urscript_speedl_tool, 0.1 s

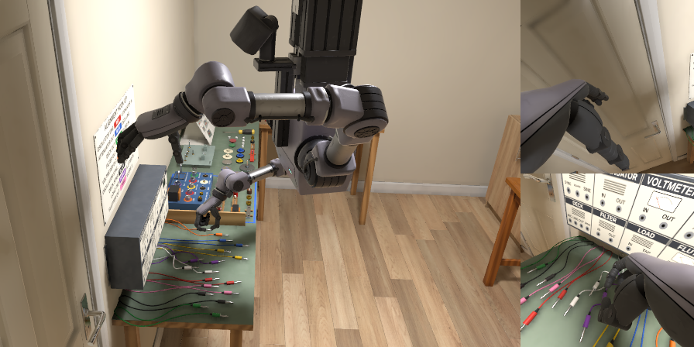R -159 1155 1689, 13 93 -35, -98 6 -21, 7, tips 16 31 109, 22 62 109, 5 44 75, -11 40 66, -27 38 60. L -213 483 986, -17 98 14, 98 16 8, 96, tips 15 12 123, 26 -105 124, 5 -106 125, -16 -106 122, -40 -102 103. Base. Camera 2103, 2 47 88, 100 -4 0

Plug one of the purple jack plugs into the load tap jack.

speedl(in_tool([-0.025, 0.021, 0.077, 0.28, -0.32, -1.07]), a=5) # right
rq_move(237) # right
set_thumb([0.000, 0.000, 0.000]) # right
set_index([0.000, 0.000, 0.000]) # right
set_middle([0.000, 0.000, 0.000]) # right
set_ring([0.000, 0.000, 0.000]) # right
set_little([0.000, 0.000, 0.000]) # right
speedl(in_tool([0.000, 0.000, 0.000, 0.00, 0.00, 0.00]), a=5) # left
rq_move(0) # left
set_thumb([0.000, 0.000, 0.000]) # left
set_index([0.000, 0.000, 0.000]) # left
set_middle([0.000, 0.000, 0.000]) # left
set_ring([0.000, 0.000, 0.000]) # left
set_little([0.000, 0.000, 0.000]) # left
set_base([0.000, 0.000, 0.00])
